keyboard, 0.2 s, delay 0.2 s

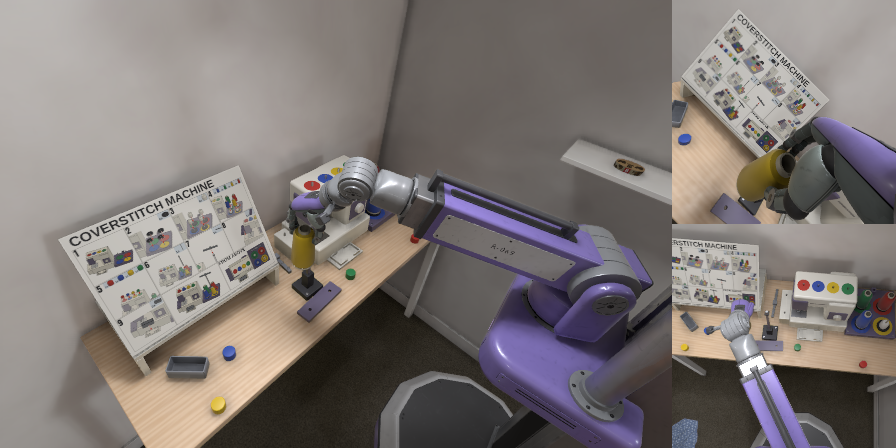R -26 580 611, 0 100 0, -82 -1 58, 45, tips 15 16 122, 23 77 123, 6 75 123, -8 29 64, -17 31 56. Base. Camera 921, 6 66 75, 100 -8 0

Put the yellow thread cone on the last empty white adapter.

> d21 r15 w40 x15
